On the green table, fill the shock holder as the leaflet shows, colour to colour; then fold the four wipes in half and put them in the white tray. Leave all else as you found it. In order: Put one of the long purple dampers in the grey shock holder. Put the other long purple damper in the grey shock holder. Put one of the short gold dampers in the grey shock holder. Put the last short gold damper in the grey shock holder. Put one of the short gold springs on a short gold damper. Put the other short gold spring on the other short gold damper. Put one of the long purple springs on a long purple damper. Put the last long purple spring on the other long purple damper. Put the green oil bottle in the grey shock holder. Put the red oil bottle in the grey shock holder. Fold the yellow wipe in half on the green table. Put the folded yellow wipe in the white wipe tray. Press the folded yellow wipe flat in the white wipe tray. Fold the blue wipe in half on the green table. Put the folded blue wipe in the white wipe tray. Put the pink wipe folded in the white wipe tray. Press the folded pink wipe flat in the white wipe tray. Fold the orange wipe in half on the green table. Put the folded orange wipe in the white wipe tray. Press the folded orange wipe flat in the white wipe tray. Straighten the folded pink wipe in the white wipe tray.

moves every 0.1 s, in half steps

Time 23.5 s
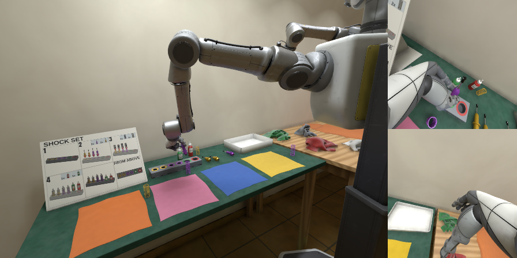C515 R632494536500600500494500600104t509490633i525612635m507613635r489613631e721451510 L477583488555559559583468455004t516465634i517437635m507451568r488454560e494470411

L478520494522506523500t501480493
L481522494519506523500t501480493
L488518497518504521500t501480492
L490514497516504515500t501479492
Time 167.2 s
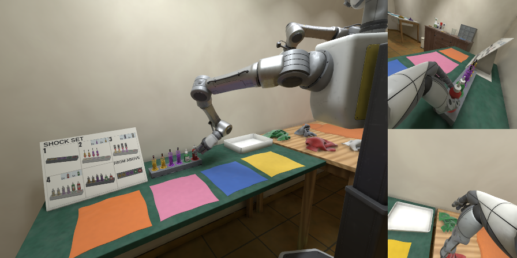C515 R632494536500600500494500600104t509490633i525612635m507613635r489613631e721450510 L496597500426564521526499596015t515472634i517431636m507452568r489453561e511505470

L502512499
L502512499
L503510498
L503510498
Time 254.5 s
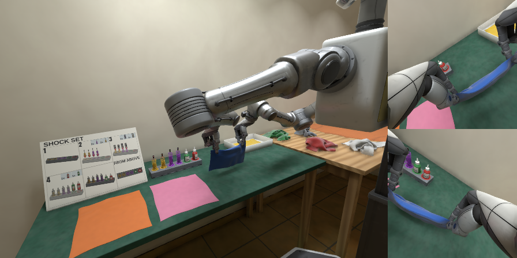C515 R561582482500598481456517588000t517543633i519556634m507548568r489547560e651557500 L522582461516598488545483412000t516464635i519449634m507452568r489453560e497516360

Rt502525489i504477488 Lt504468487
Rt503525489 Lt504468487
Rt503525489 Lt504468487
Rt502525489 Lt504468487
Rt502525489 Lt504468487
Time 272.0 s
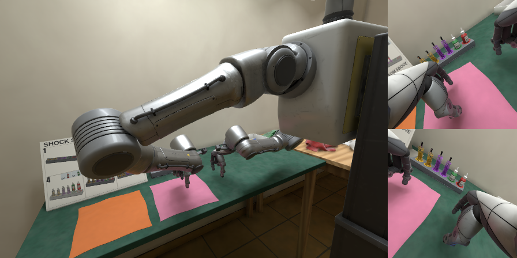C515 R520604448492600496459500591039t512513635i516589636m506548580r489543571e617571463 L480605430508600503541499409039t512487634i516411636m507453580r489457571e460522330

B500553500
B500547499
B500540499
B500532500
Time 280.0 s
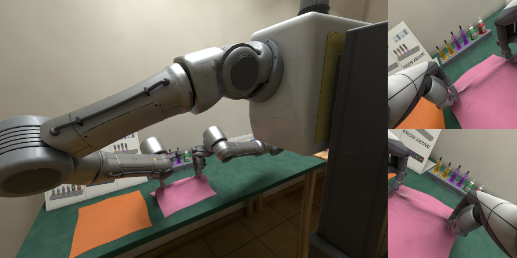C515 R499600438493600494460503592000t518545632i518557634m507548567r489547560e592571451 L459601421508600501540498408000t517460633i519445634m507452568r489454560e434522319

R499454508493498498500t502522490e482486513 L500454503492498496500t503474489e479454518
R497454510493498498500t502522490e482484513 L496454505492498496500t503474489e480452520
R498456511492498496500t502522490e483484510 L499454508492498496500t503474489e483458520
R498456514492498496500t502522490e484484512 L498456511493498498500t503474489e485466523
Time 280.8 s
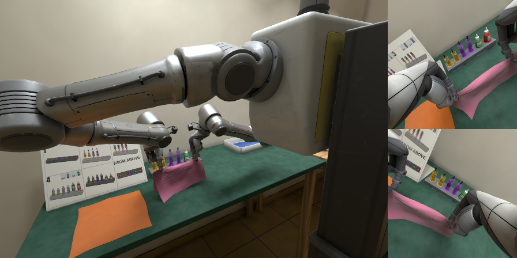C515 R497583446498599484457514589000t518545632i519557634m507548567r489547560e587563461 L458584427513599492543487411000t517459633i519444634m507452568r489454560e427508328

R499476526496498498500t502522490e494460546 L500474524496498498500t503474489
R499480523t502522490e497466540 L501478519497498500500t503474489
R500484517497498500500t502522490e498474528 L502484516497498500500t503473488
R501492509t502522490e499486516 Lt503472488i504523488
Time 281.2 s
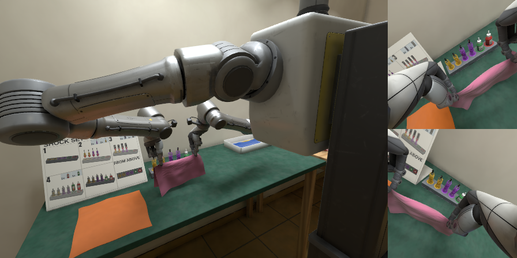C515 R497580451499598482456516588000t518545632i519557634m507548567r489547560e587555469 L457580431515598490544484412000t517460634i518445634m507452568r489454560e426507333

Rt502522490 L504496502t503472488
Rt502522490 Lt503472488
Rt502522490 Lt503472488
Rt502522490 Lt503473488
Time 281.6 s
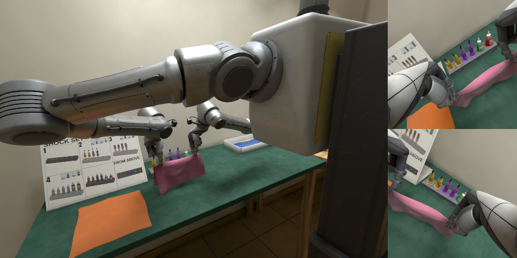C515 R497580451499598482456516588000t518545632i519557634m507548567r489547560e587555470 L458580431515598490544484412000t517460634i519445634m507452568r489454560e426507334

R503498500t502522490 Lt503473488
Rt502522490 Lt503472488
Rt502522490 Lt503472488
Rt502522490 Lt503472488
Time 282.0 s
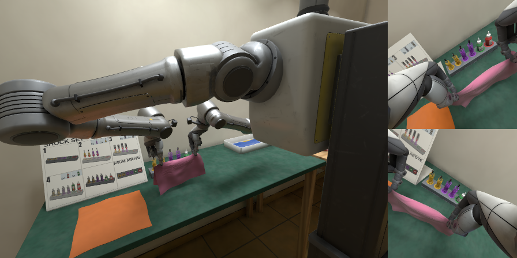C515 R497580451499598482456516588000t518545632i519557634m507548567r489547560e587555470 L458580431515598490544484412000t517460634i519445634m507452568r489454560e426507334

Rt502522490 Lt503472488i504524488
Rt502522490 Lt503472488
Rt502522490 Lt503472488
Rt502522490 Lt503472488
Rt502522490 Lt503471488
Rt502522490 Lt503471488
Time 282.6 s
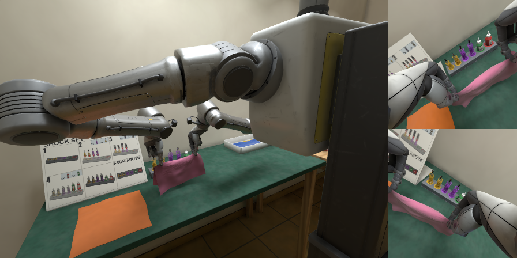C515 R497580451499598482456516588000t518545632i519557634m507548567r489547560e587555470 L458580431515598490544484412000t517460634i518445634m507452568r489454560e426507334

Rt502522490 Lt503471488 B500495500
Rt502522490 Lt503471488 B500486500
Rt502522490 L506496501t503471487 B500474500
Rt502522490 Lt503471487i504525487 B500463500
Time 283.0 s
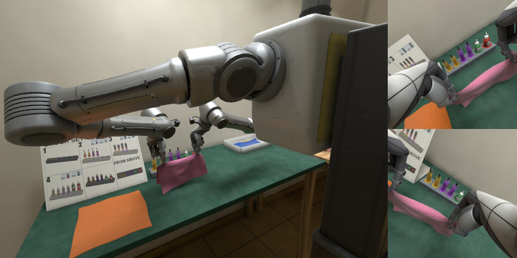C515 R501580453500598482456516588000t518545632i519557634m507548567r489547560e592555473 L462580433515598490544484412000t517460634i518445635m507452568r489454560e431508337

Rt502522490 Lt503471487 B499453500
Rt502522490 Lt503471487 B499445500
Rt502522490 Lt503471487i504525487 B499440500
Rt502522490 Lt503471487 B500436500
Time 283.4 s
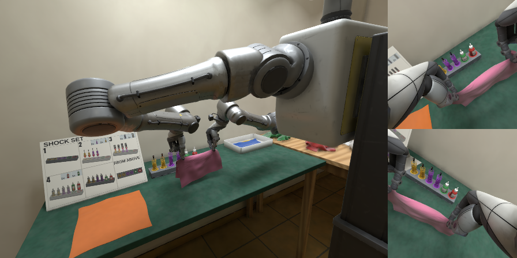C515 R523580464499598482456516588000t518545632i519557634m507548567r489547560e613555483 L484580444515598490544484412000t517460634i519445635m507452568r489454560e452508347

Rt502522490 Lt503471487 B500436500
Rt502522490 Lt503471487 B499437500
Rt502522490 Lt503471487 B499440500
Rt502522490 Lt503471487 B500445500
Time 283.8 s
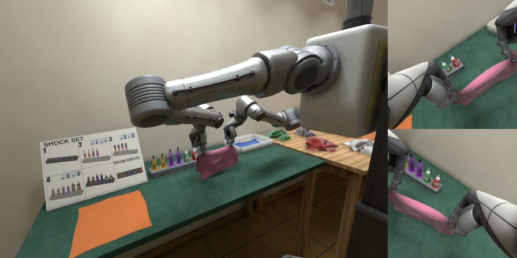C515 R548580476499598482456516588000t518545632i519557634m507548567r489547560e637555495 L508580457515598489544484412000t517460634i519445635m507452568r489454560e477507359

Rt502522490 Lt503471487 B500454500
Rt502522490 Lt503471487 B499463500
Rt502522490 Lt503471487 B499474500
Rt502522490 Lt503471487 B500485500
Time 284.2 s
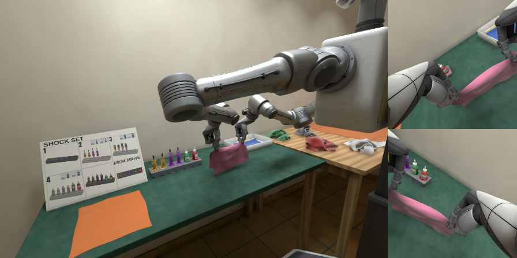C515 R563580484499598482456516588000t518545632i519557634m507548567r489547560e652555503 L524580464514598489544484412000t517460634i519445635m507452568r489454560e492507366

Rt502522490 Lt503471487
Rt502522490 Lt503471487
Rt502522490 Lt503471487
Rt502522490 Lt503471487
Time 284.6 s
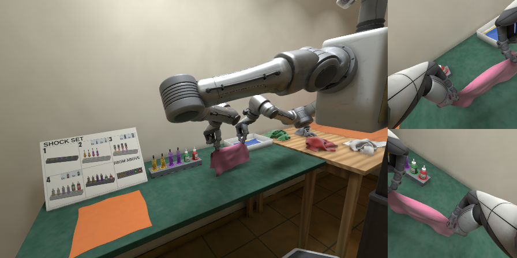C515 R563580484499598482456516588000t518545632i519557634m507548567r489547560e653555503 L524580464515598490544484412000t517460634i519445635m507452568r489454560e493507367

Rt502522490 Lt503471487
Rt502522490 Lt503471487
Rt502522490 Lt503471487
Rt502522490 Lt503471487
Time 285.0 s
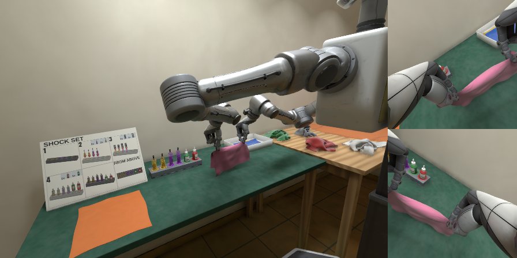C515 R564580485499598482456516588000t518545632i519557634m507548567r489547560e654555503 L525580465515598490544484412000t517460634i519445635m507452568r489454560e493507367

Rt502522490 Lt503471487
Rt502522490 Lt503471487
Rt502522490 Lt503471487
Rt502522490 Lt503471487
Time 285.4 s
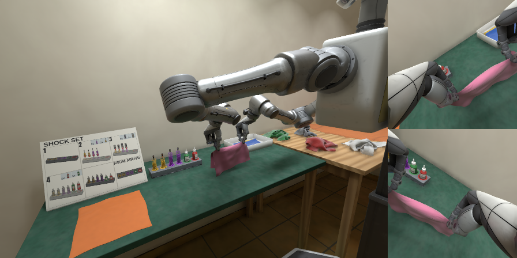C515 R564580484499598482456516588000t518545632i519557634m507548567r489547560e653555503 L524580465515598490544484412000t517460634i519445635m507452568r489454560e493507367

Rt502522490 Lt503471487
Rt502522490 Lt503471487
Rt502522490 Lt503471487
Rt502522490 Lt503471487
R508498504t502522490e504494509 L508498504t503471487
R517498510t502522490e513486521 L517498510t503471487
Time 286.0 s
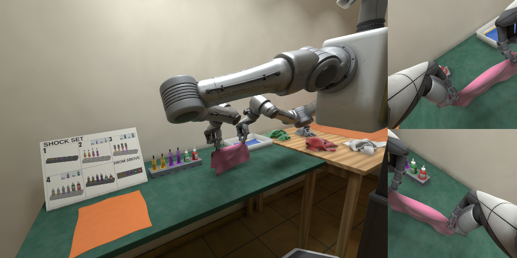C515 R564580485499598482456516588000t518545632i519557634m507548567r489547560e654555504 L525580465515598490544484412000t517460634i519445635m507452568r489454560e493508368

R523498515t502522490e518478531 L522498513t503471487
R525496517t502522490e520470537 L525496517t503471487
R527496520t502522490e522468541 L527496520t503471487
R531498522t502522490e528478532 L531496522t503471487
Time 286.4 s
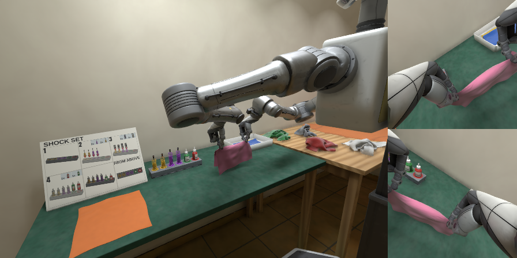C515 R570580489499598482456516588000t518545632i519557634m507548567r489547560e659549512 L530580469515598490544484412000t517460634i519445635m507452568r489454560e493512373

R535498524t502522490e534490522 L535498524t503471487
R539496526497500500500t502522490 L537496527t503471487
R541498529t502522490 L541498529t503471487
R542498531t502522490 L542498531499500498500t503471487
